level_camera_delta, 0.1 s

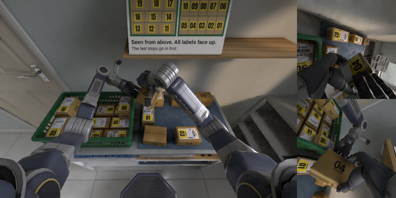R 4 414 425, 26 86 43, -87 1 50, 88, tips 15 -4 124, 21 100 126, 4 97 126, -13 97 122, -28 95 107. L -36 461 441, 86 0 -52, -26 -86 -43, 96, tips 15 9 124, 21 -101 126, 4 -103 126, -13 -103 122, -28 -102 103. Base. Head 0 50. Camera 749, 0 77 64, 100 0 0

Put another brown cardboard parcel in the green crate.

R500499500500500500485t499533500i500487503m501485499r500494501l500500499 L500500500500500500487t500492501i500502500m500504500r500505500l500500500 B500500500
